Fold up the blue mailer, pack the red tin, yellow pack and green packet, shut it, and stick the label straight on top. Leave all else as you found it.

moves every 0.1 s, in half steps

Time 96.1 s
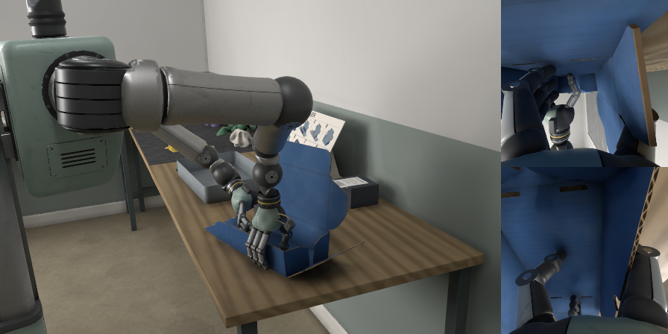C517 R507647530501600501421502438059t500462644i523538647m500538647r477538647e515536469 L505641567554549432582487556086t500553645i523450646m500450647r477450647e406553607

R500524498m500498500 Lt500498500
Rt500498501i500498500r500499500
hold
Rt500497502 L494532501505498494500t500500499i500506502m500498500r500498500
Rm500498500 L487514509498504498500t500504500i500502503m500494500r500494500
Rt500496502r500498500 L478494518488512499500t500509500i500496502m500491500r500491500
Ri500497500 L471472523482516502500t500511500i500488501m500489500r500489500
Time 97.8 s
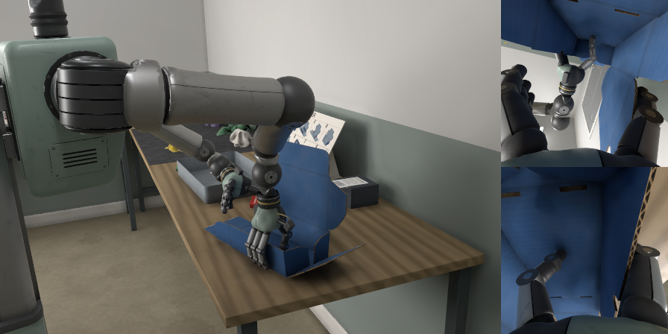C517 R507647530502600502421503438058t500462645i523538647m500538647r477538647e516535468 L495624569544523413586517548126t500589636i523411637m500411637r477411637e400554608

Rr500496500 L497500488500496500500t500516485i500488492m500488492r500487492
Rm500496500 L499500488t500513487
Rt500491502 L497500488500496500500
Rm500496500 L499500488t500507493
Rt500490502 L500500486500498500500
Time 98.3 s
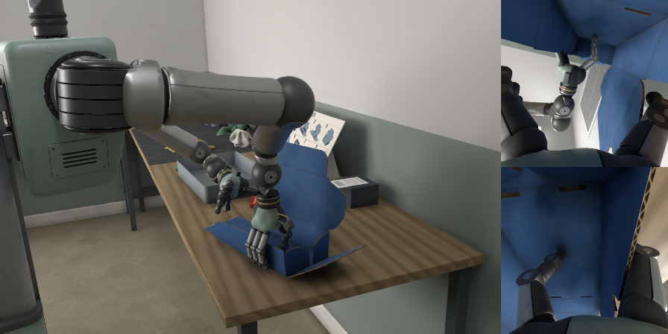C517 R507647530502600502421503438058t500462645i523537647m500538647r477538647e516535468 L494623567547522415584517551126t500600626i523399629m500400630r477398629e397555608

L500500484500498500500
L500500484500496500500t500507494
L500500482
Rt500490501 L502500482500498500500t500507494
L502500484
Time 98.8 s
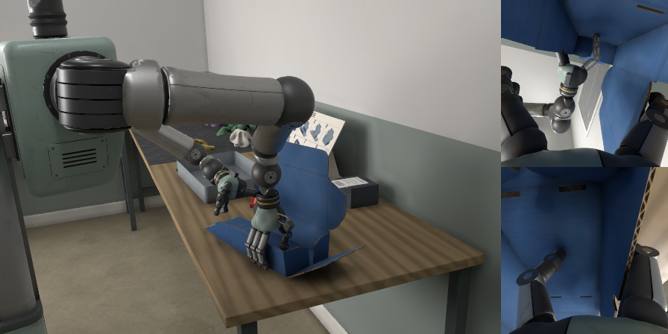C517 R507647530502600502421503438058t500461645i523537647m500537647r477537647e516535468 L494623564550522416582517554126t500602625i523399629m500400630r477398629e393556609

L500500484500498500500
Rt500490501i500497500 L502500486498498502500t500505495
Rm500497500 L501500488498498502500
L503502488t500503496
L503502488500500500500
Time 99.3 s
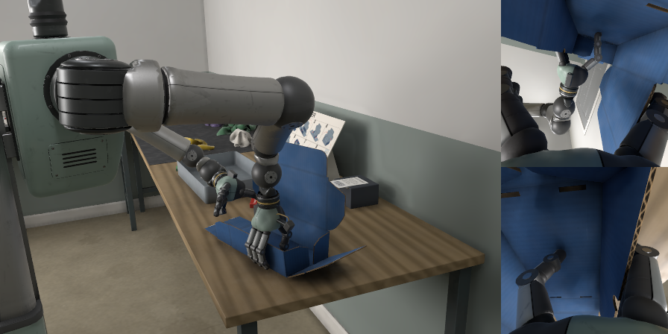C517 R507647530502600502421503438058t500461645i523537647m500537647r477537647e516535468 L493623562553521418580518557126t500603625i523399629m500400630r477398629e391556609

L505500491500498500500t500502497
L505500491
L505500491498500502500
Ri500498500r500497500 L505500489498500502500t500502497
L503500488498500500500
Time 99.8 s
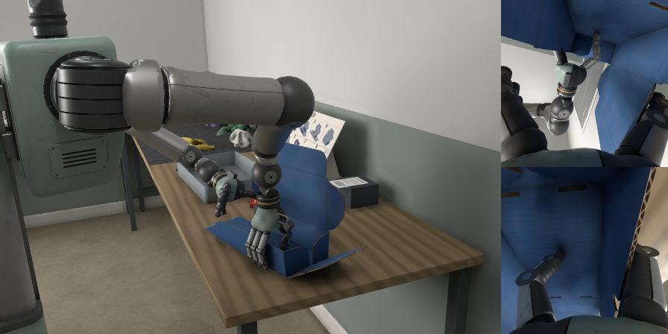C517 R507647530502600502421503438058t500461645i523537647m500537647r477537647e516535468 L494623561556521420578519559126t500602625i523399629m500400630r477398629e389557609

Rm500498500 L503500488498500500500
Rr500498500 L503500488500500500500
L505500489500500500500
Rt500491501 L505500489498500502500t500502498
L503500488498500502500
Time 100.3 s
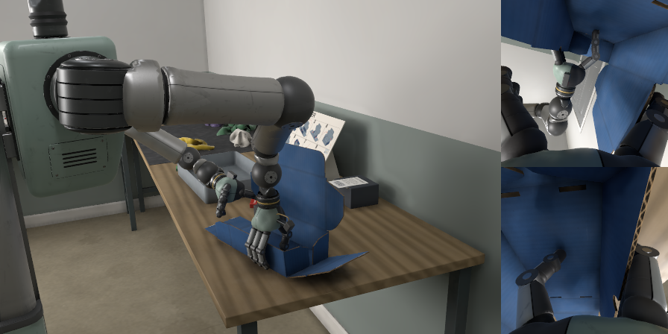C517 R507647530502600502421502438058t500461645i523537647m500537647r477537647e516535468 L494623560559520422576520562126t500601625i523399629m500400630r477398629e388558608

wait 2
Ri500498500
hold
R502524498t500491502m500498500 Lt500501499i500502501m500502501r500501501
R506524497493498509500 Lt500501500i500506504m500505503r500505503
R511524495488498513500i500499500 Lm500505503
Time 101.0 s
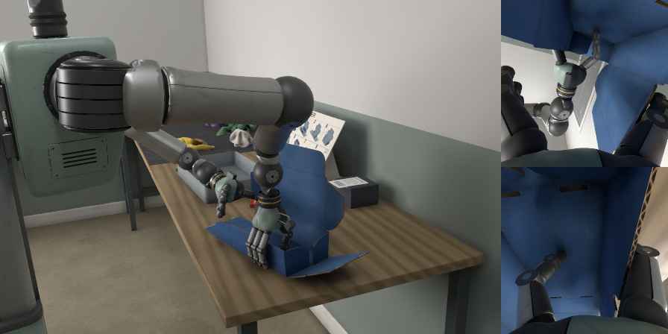C517 R507646531500600500422500438058t500462644i523538647m500538647r477538647e516535468 L494623560559520422576520562126t500604624i523402632m500404632r477401631e387558608

R511524495490498513500t500491502 Li500505503
Rr500497500 L505502494500502500500t500498501i500499500m500501500r500499499
R505526493493500507500i500496499r500496500 L509506491504502496500t500494504i500501500m500502501r500500501
Rt500489502 L513512489507502493500m500501501r500500501
R505526493t500488502i500495499m500495499 L516514488507502491500r500501501
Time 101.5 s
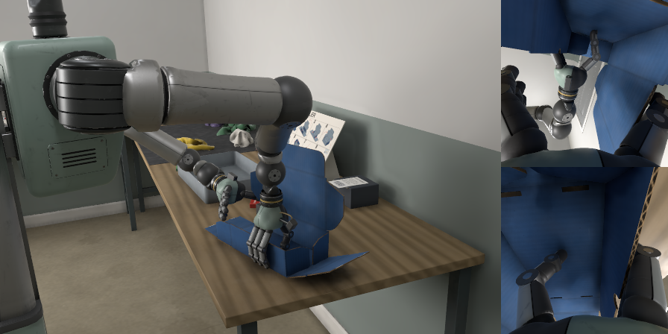C517 R507646531499600499422499438059t500463644i523540647m500540647r477539647e515535469 L496624559560520423576515563126t500601625i523405633m500406634r477402632e388559608

Rr500495499 L516516486507502491500
Ri500494499m500494499r500494499 L514516485509502489500t500497503i500499500
L512516485509502489500i500499500
Ri500494499 L510516483509502489500
Rt500488502i500494499m500494499r500494499 L510516483509502491500
